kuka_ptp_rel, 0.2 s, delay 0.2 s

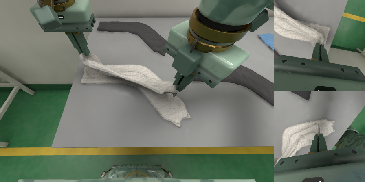R joints 114 30 -65 130 -124 138 104, 405 -104 246, -1 1 -100, -80 -60 0, 4. L joints 136 39 -98 109 146 -110 104, 526 158 242, -1 0 -100, 1 100 0, 3. Torso joints 99. Base. Head 0 60. Camera 257 0 471, 50 0 -87, 0 -100 0

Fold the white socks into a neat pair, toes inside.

R: PTP_REL {A1 1.25, A2 1.77, A3 -0.79, A4 -2.43, A5 0.08, A6 -0.64, A7 -3.70}
R: GRIP(1.6)
L: PTP_REL {A1 -0.03, A2 -2.46, A3 0.06, A4 -4.10, A5 0.69, A6 -0.83, A7 -1.14}
L: GRIP(0.0)
